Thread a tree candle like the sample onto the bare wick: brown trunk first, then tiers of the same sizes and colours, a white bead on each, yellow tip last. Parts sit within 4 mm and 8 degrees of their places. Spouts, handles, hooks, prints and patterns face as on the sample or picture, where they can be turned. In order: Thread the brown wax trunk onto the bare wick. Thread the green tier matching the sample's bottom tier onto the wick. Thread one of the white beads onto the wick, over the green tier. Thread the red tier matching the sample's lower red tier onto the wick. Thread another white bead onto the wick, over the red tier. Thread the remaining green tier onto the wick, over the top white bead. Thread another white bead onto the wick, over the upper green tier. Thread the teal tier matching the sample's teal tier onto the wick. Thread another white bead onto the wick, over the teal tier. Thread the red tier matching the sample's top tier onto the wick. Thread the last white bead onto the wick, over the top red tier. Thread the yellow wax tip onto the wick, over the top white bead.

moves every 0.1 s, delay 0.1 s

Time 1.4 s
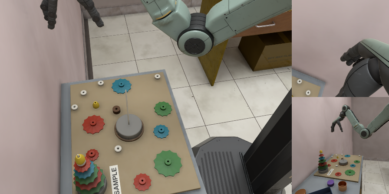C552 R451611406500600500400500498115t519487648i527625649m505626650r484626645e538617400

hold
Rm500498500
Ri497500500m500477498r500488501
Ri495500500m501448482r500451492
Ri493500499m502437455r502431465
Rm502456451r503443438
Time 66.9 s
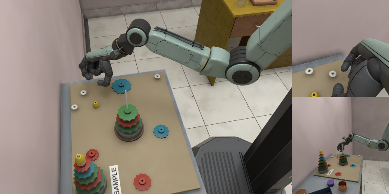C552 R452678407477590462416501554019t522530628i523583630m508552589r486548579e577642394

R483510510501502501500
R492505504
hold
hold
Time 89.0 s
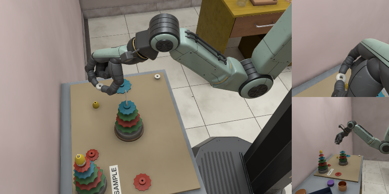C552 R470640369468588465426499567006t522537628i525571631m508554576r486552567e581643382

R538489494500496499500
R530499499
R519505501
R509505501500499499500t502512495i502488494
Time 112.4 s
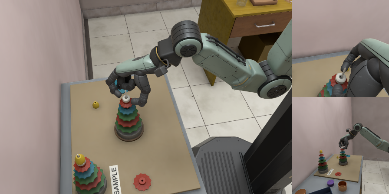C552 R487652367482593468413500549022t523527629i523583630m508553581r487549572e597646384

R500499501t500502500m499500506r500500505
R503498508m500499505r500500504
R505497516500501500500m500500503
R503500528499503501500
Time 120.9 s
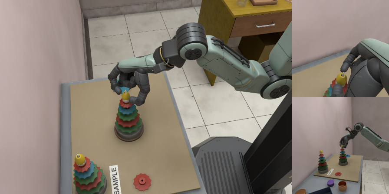C552 R486649367472589465422500562021t523527630i523582630m508552579r487550570e599647384

R501499501m500501506r500499506
R507498507r500499505
R515497515t500499500i500502500m500500503r500499503
R526492523t500495500i499505500
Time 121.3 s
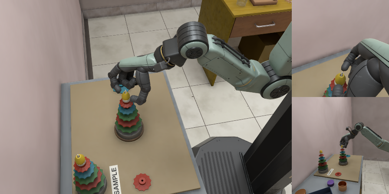C552 R487648368472589465422500562022t522528629i523585631m508552588r487549578e600647384

R535486528t500494501i499505501m500500501
R537481526
R534479519
R521485510i500501500
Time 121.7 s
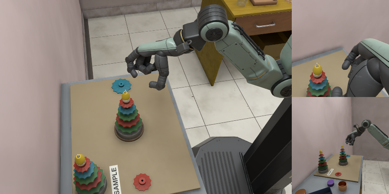C552 R501642379472589465422500562030t522522630i522590631m508552590r487548580e610647386

R507494504
hold
Rt499500500
hold
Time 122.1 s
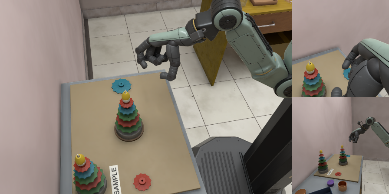C552 R507638382472589465422500562031t522522630i522591631m508552590r487548580e612647385

hold
hold
hold
hold
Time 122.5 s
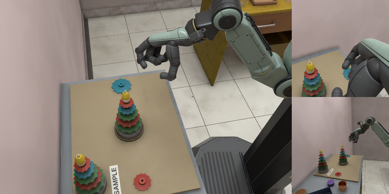C552 R507638382472589465422500562031t521522630i522591631m508552590r487548580e612647385

hold
hold
hold
hold
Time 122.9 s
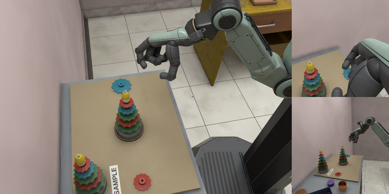C552 R507638382472589465422500562031t521522630i522591631m508552590r487548580e612647385

hold
hold
hold
hold
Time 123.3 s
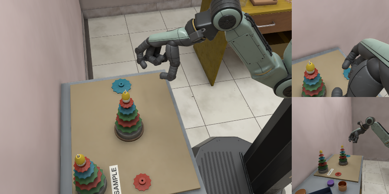C552 R507638382472589465422500562031t521522630i522591631m508552590r487548580e612647385

done
